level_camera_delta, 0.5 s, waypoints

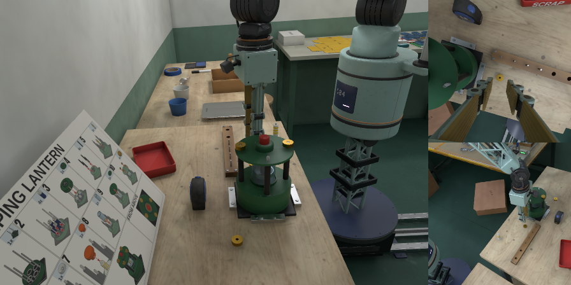R 86 411 763, 0 100 -1, -17 0 98, 36. Base. Camera 525, -3 49 87, 100 6 0

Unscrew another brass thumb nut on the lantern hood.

R490410471500586499500 B500500500
